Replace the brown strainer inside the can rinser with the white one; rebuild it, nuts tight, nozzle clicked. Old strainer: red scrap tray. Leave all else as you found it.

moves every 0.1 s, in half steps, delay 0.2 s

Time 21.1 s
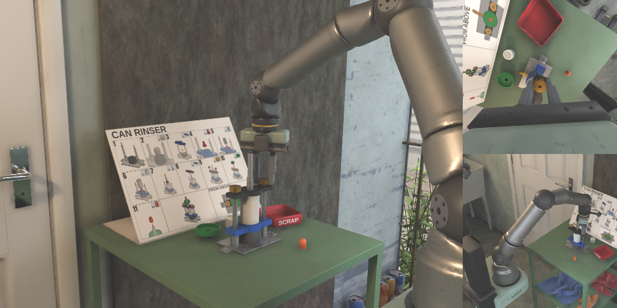C512 R520575532500600500598500481025e576478473

R498500499500392500500
R500500500500418500500
R500500500498462499500
hold
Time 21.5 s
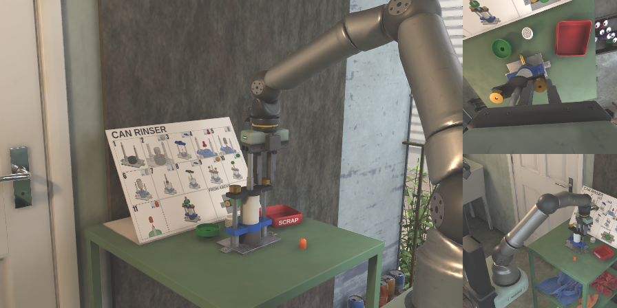C512 R519575532500600501579500562025e583481477

hold
R500500500500500500511
hold
hold
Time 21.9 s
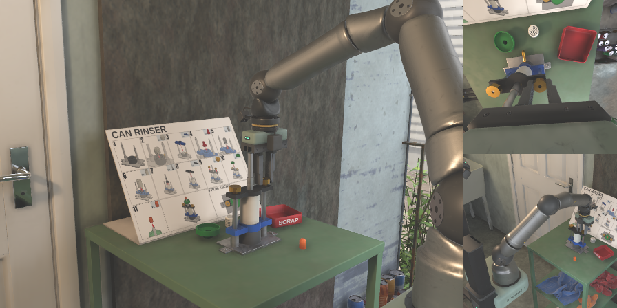C512 R519575532500600500576500565036e583481478

hold
R500502500500508500500
R500502500500546500500
R500500500500586500500
R498498499500604500500
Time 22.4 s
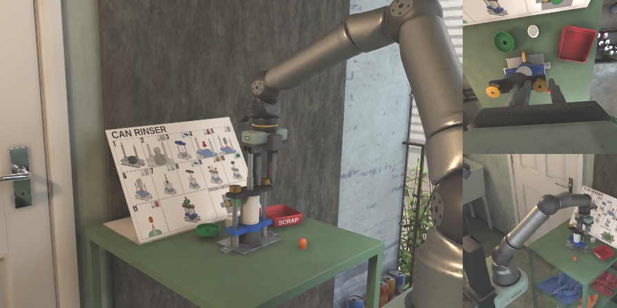C512 R519575532500600500577500563036e583481478

R500500500500608500500
R500500500500608500500
R501500498500608500500
R500500500500608500500
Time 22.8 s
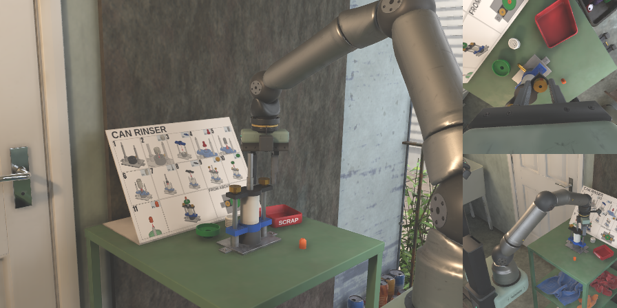C512 R519575532500600500600500495036e577478474

R500500500500608500500
R500500500500608500500
R500498500500608500500
R500500500500608500500
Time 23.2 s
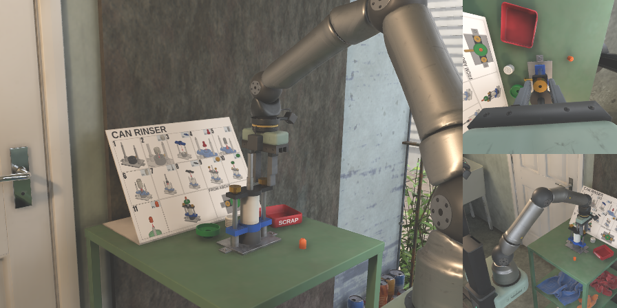C512 R519575532500600500563500423036e572476470

R500500500500608500500e483498489
R500500500500608500500
R500500500500608500500
R498500499500608500500
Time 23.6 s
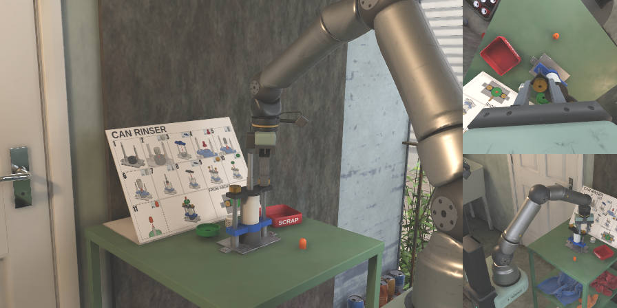C512 R519575532500600500475500403036e566475466

R500500500500608500500
R500500500500608500500
R501500498500608500500
R500500500500608500500
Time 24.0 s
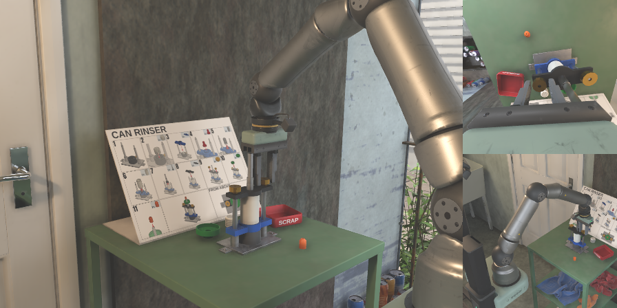C512 R519575532500600500417500444036e562475464

R500500500500608500500
R500502500500608500500
R500500500500608500500
R500500500500608500500
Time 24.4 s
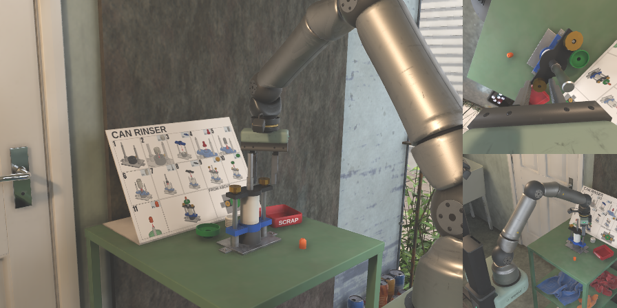C512 R519575532500600500406500534036e556475460

R500500500500608500500
R500500500500608500500
R500500500500608500500
R500500500500608500500
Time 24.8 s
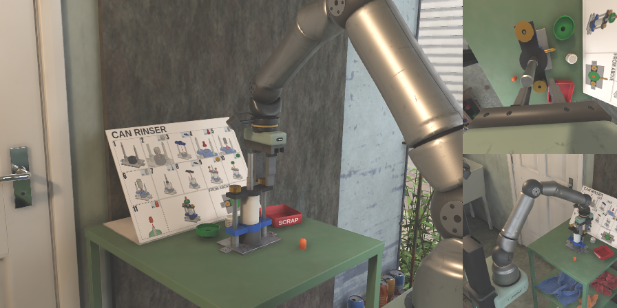C512 R519575532500600500453500588036e552475458

R500500500500606500500
R500500500500608500500
R498500499500608500500e481504488
R501500498500606500500
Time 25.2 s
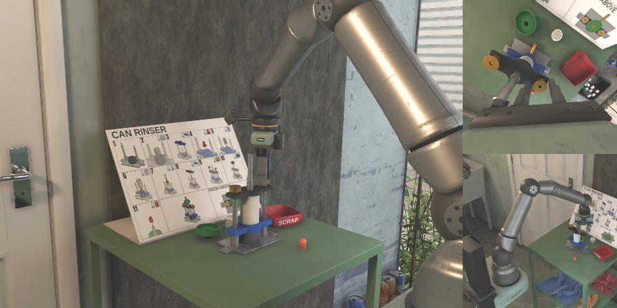C512 R519575532500600500533500595036e546477455

R502502499500600500500e462514480
R500502500500562500500
hold
hold
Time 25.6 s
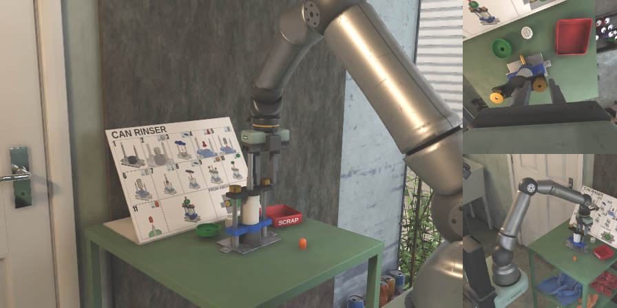C512 R520575532500600500591501542036e540479452

R500498500
R498500499501500498464
R500500500
hold
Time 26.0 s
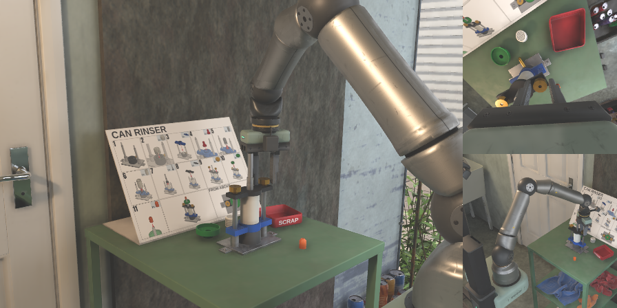C512 R519575532500600500594500533036e538479451

hold
R498500499500492500500
R498500499500454500500
R498500499500414500500
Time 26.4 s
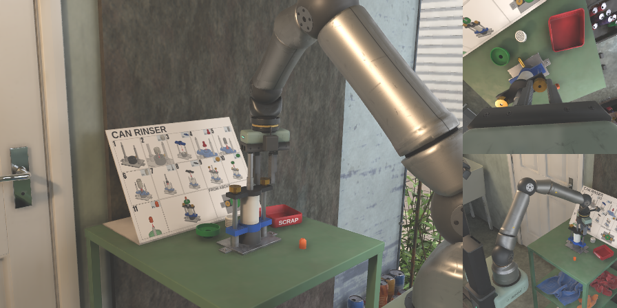C512 R520575532500600500594500534027e538479451

R498500499500394500500
R498500499500390500500
R498500499500392500500
R498498499500392500500
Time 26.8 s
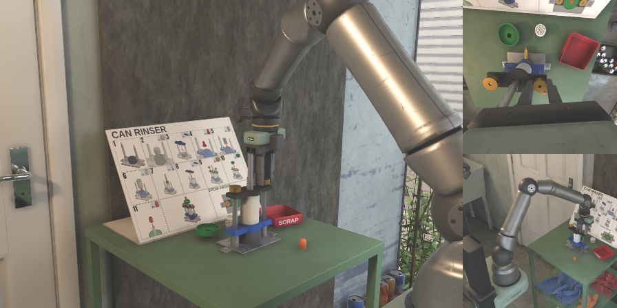C512 R520575532500600500555500584027e542478453

R498498499500392500500
R498498499500392500500
R498498499500392500500
R498498499499392502500
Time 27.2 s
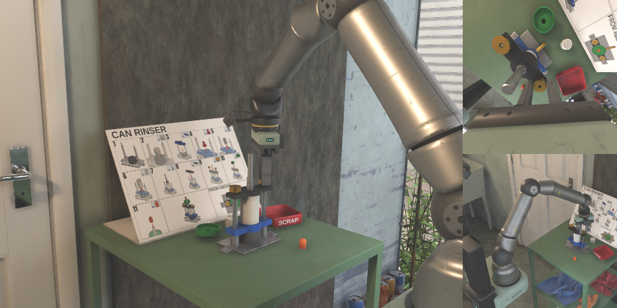C512 R520575532500600500475500597027e548476456

R498498499498392499500
R498498499498390499500
R498498499500392500500
R498498499500392500500
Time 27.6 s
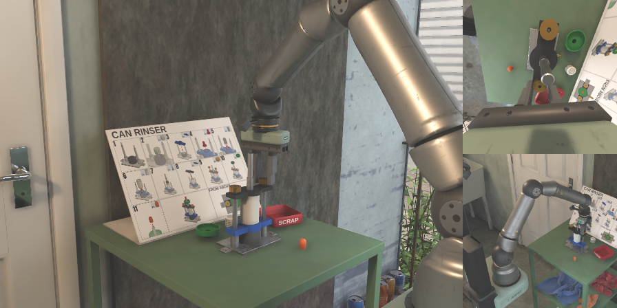C512 R520575532500600500411500546027e553475459

R498498499500392500500
R498498499498392499500
R498496499498392499500
R498496499500392500500
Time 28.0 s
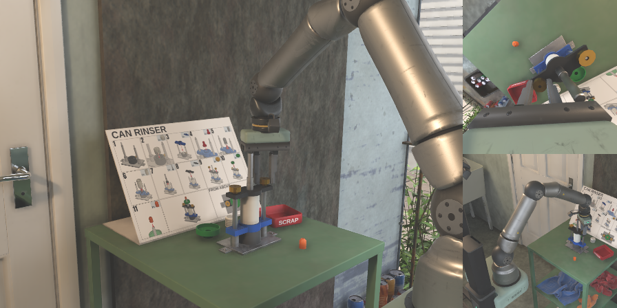C512 R520575532500600500406500466027e559475461

R498496499500392500500
R498496499500392500500
R498496499500392500500
R498496499500392500500
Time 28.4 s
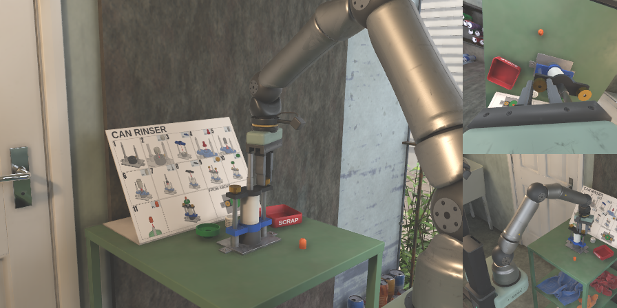C512 R520575532500600500462500408027e563475464

R498496499500392500500
R498496499500392500500
R498496499499392502500
R498496499499392502500
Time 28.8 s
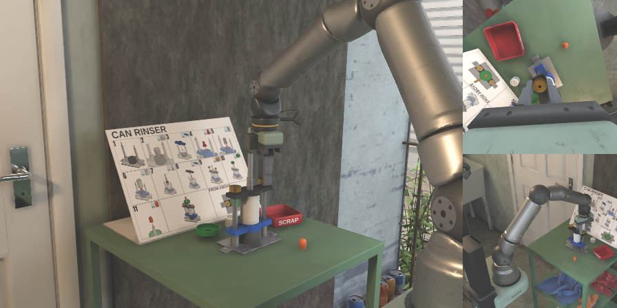C512 R520575532500600500543500410027e568475467

R498496499500390500500
R498494499500392500500
R498494499500392500500
R498494499500392500500
